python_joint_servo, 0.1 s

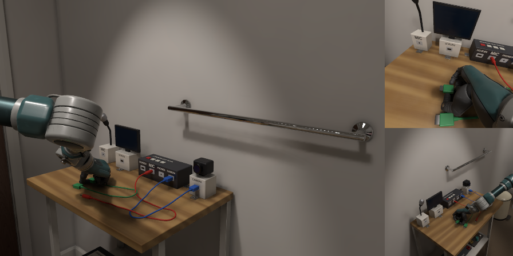R joints 75 62 -108 115 -160 40 -64, 525 -148 -3, 13 45 -88, 96 -27 0, 14, tips 17 26 107, 17 68 108, 6 43 74, -10 40 65, -21 39 59. Torso joints 614. Base. Camera -181 -1005 441, 83 52 -22, 53 -85 1
arm.servo_j([1.314, 1.078, -1.891, 2.009, -2.794, 0.700, -1.124])
arm.gripper.move(0.014)
arm.move_thumb(0.017, 0.026, 0.107)
arm.move_index(0.017, 0.068, 0.108)
arm.move_middle(0.006, 0.043, 0.074)
arm.move_ring(-0.010, 0.040, 0.065)
arm.move_little(-0.021, 0.039, 0.059)
torso.move(0.614)
base.move(0.000, 0.000, 0.000)

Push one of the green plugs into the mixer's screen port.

arm.gripper.move(0.007)
arm.move_thumb(0.017, 0.031, 0.106)
arm.move_index(0.017, 0.063, 0.108)
arm.move_middle(0.006, 0.044, 0.074)
